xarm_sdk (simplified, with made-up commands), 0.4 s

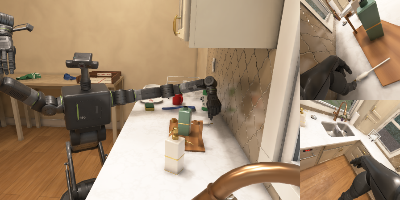R 373 -338 399, 0 0 -100, 100 0 0, 96, tips 15 -12 123, 21 106 124, 4 106 125, -13 107 122, -28 104 102. L 461 670 55, 3 -2 -100, -91 41 -3, 13, tips 15 -27 124, 15 -66 126, 6 -43 74, -10 -40 66, -22 -39 60. Base. Camera 1460 -192 546, -87 40 -29, 41 91 0
right.set_servo_cartesian([372.5, -337.7, 399.4, -179.9, 0.0, 89.9])
right.set_gripper_position(850)
right.move_thumb(14.9, -12.0, 123.1)
right.move_index(21.1, 105.6, 124.2)
right.move_middle(3.9, 106.3, 125.3)
right.move_ring(-12.6, 106.7, 121.6)
right.move_little(-28.2, 104.3, 102.2)
left.set_servo_cartesian([460.5, 669.6, 54.6, -178.1, -0.2, -114.5])
left.set_gripper_position(114)
left.move_thumb(15.2, -27.0, 124.5)
left.move_index(15.4, -66.2, 125.6)
left.move_middle(6.4, -43.5, 74.2)
left.move_ring(-9.8, -40.1, 66.3)
left.move_little(-21.6, -39.0, 59.7)
base.move(0.0, 0.0, 0.0)

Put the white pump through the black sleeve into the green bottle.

right.set_servo_cartesian([372.4, -337.8, 399.4, -179.9, -0.1, 89.9])
left.set_servo_cartesian([460.5, 668.4, 35.6, -178.1, -0.1, -114.5])
left.set_gripper_position(116)
left.move_thumb(15.0, -26.7, 124.7)
left.move_index(15.2, -66.0, 125.6)
left.move_middle(6.3, -43.5, 74.7)
left.move_ring(-9.8, -40.1, 66.6)
left.move_little(-21.5, -39.1, 59.8)
